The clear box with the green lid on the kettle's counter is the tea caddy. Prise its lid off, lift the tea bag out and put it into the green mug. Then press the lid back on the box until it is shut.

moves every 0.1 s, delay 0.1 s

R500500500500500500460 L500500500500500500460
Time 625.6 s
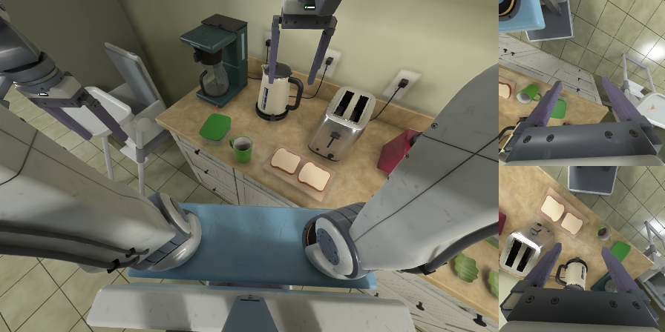C559 R526559344500600500400500504080e546499274 L413580319500600500400500504080e459498264

R498503503501499500460 L489505506501497504460
R495508509501497500460 L471514516502494509460
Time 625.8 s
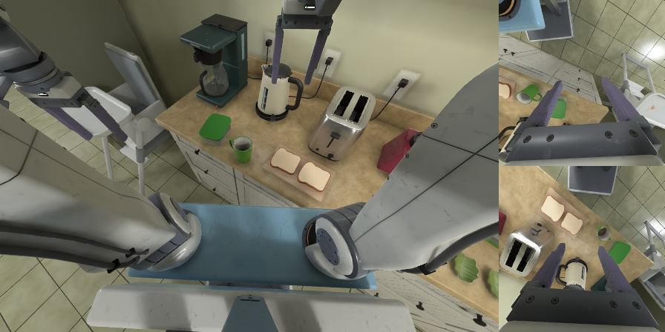C559 R526559345500600500400500504040e546499274 L413580320499600500400499503047e458498264

R491513515502495499460 L453522526504490515460
R489517520503493499500 L442527532507488518462
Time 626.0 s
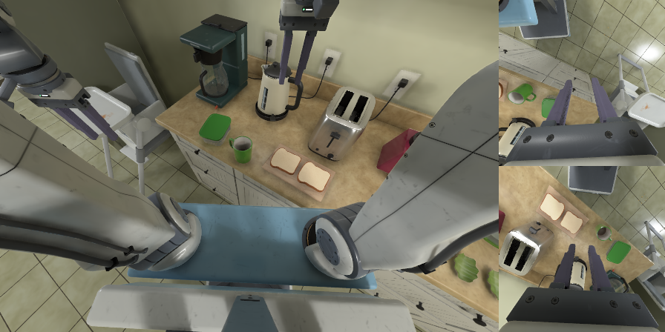C559 R525561347500600501400500501000e546500276 L406583323493600501400493499008e456498268

R487519522504492499500 L438527536509488519500
R487520523504491499500 L438527538511489519500
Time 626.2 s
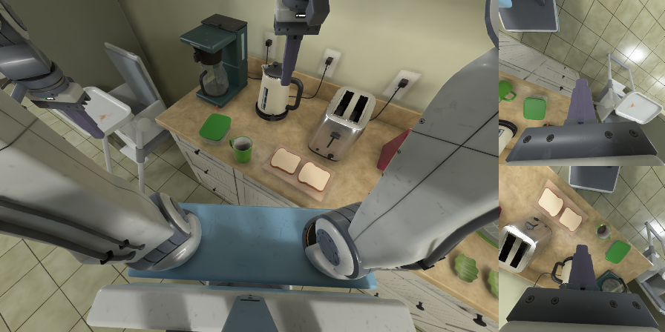C559 R523564350501600503400501497000e545500278 L397588328482598505402483491000e452499272

R486521524504491499500 L439527542514490518500
R486521524504491499500 L441528545517491517500
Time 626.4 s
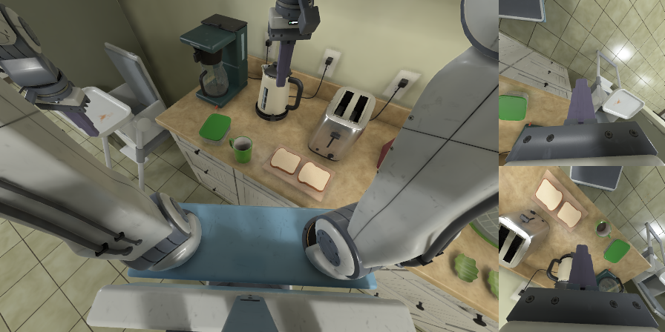C559 R521567354501600505400502492000e543501281 L387592335472596509405474484000e447500278

R486520524504492500500 L447529549520493515500
R485520524504492499500 L453531552522495512500
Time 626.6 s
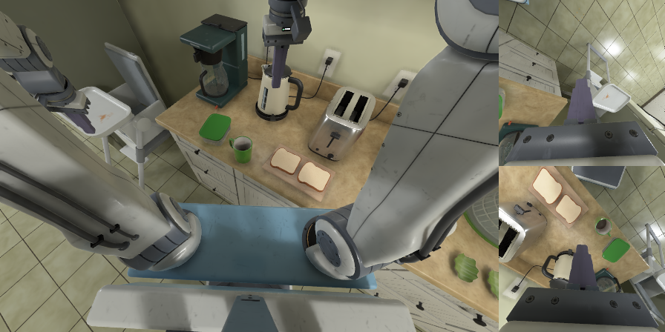C559 R519570358501600507401502487000e542502284 L377597342463591517408467477000e442501283

R485520524504491499500 L464533553524497508500
R485520524505491499500 L475535553526500504500
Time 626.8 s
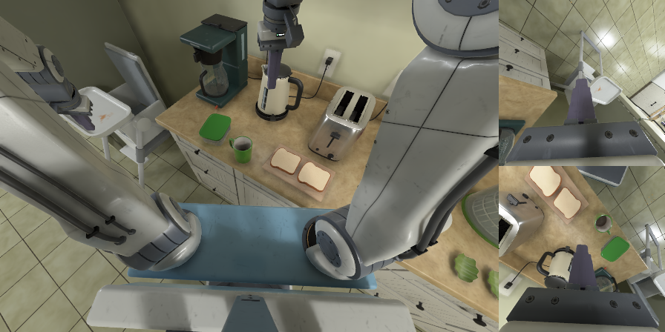C559 R516574362502600509402503483000e540503287 L371602351458586527411466471000e437504289

R485520523504491499500 L487534549525501500500
R486519521504492500500 L499532544524503496500
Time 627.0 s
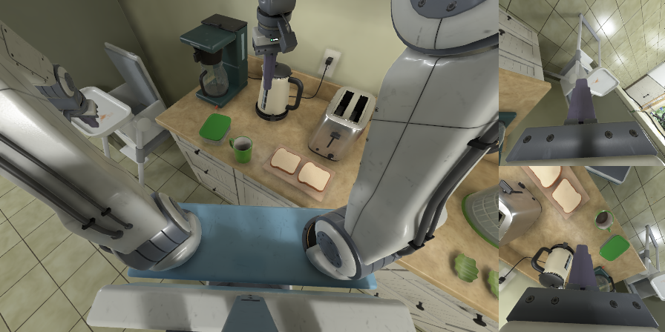C559 R514577365502599512403504478000e539504290 L368608359457581539411469467000e432507293

R486518521504492500500 L507530538522504493500
R486518521504493499500 L516529535521505489500
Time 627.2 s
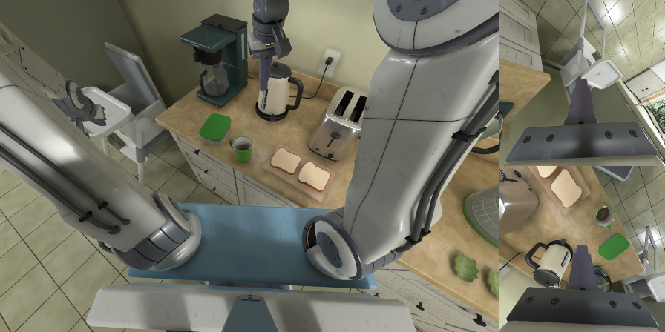C559 R511580369501599514404505474000e538505293 L368613366460577550410476464000e428510297

R486519522504492499500 L523529531520506486500
R485521522504492499500 L529529527519506483500
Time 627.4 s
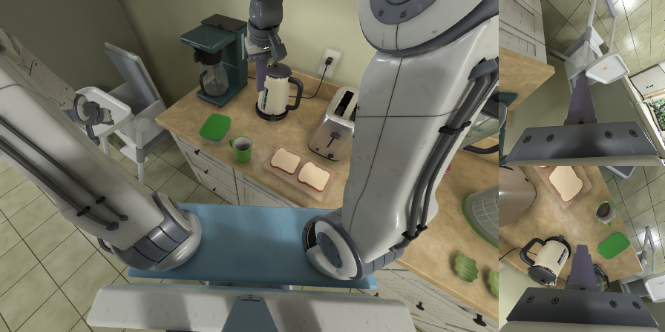C559 R509583372501599516405506470000e536506295 L371617371467573559407486465000e424513300

R485521522504491499500 L533528522518506482500
R484521522504491499500 L535525519517505480500
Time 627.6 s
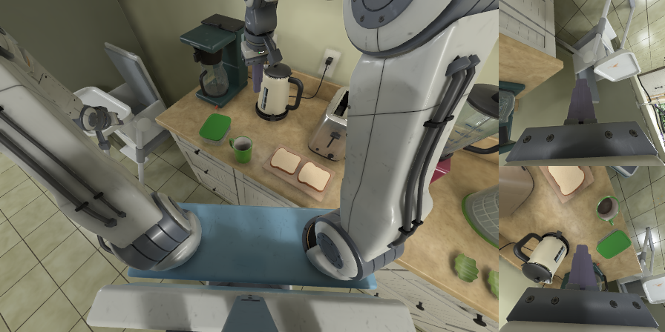C559 R507586376501598518406507465000e534508298 L376622375476570567405499467000e421517303

R484522522504492499500 L536523516516505479500
R485523522504492499500 L537521512515505478500
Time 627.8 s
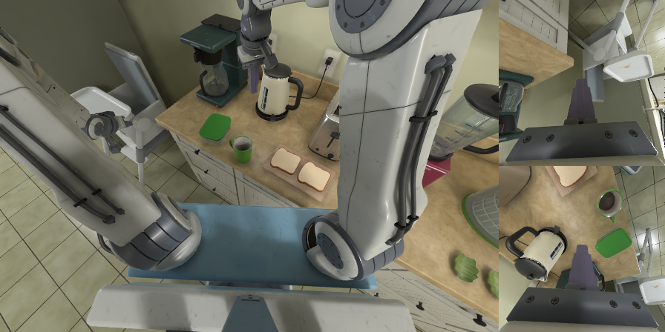C559 R504590379501598520408509461000e532510301 L382626378485565574405512470000e417520305

R485522522504492499500 L538520509514505478500
R485522521504492499500 L538518506513505478500
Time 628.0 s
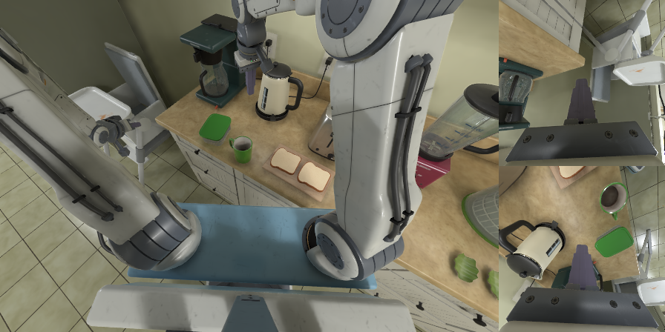C559 R502594383500598522410510457000e531512304 L388629380495561579407526474000e414524307

R484523521504492499500 L538516505512505477500
R484524520504492499500 L538514503511505476500
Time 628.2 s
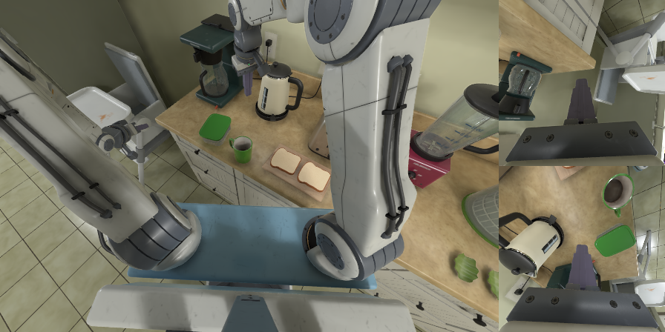C559 R499597386500597524412512453000e529515307 L394632380504555583410539479000e410528309

R484524520504492499500 L537513501510505476500
R485524519504492500500 L537512499509505476500
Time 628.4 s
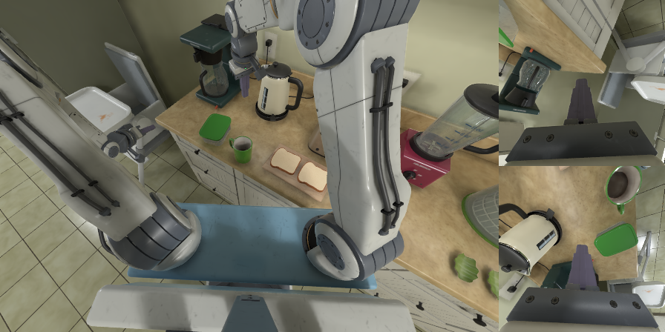C559 R497601390500597526414513450000e527517310 L400634381514549586416552484000e407533311

R486524519504492500500 L536511498509505476500
R486525518504492499500 L535510497508505476500
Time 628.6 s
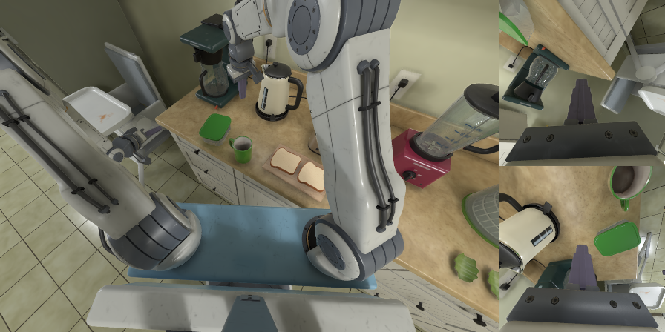C559 R494605393498596528417514446000e525520312 L406636381522542588423563489000e405538313

R485525518504492499500 L535509496508505475500
R485526517504492499500 L534508495507505475500
